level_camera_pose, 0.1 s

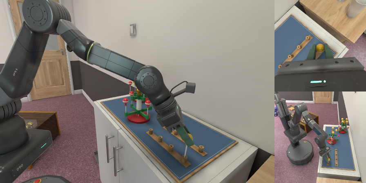R 163 274 369, 58 81 -12, -20 0 -98, 25. Base. Camera 378, 1 32 95, 100 -2 0
R541569342558581488480500402025 B500500500

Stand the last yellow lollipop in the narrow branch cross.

R540560343558581488480500402022
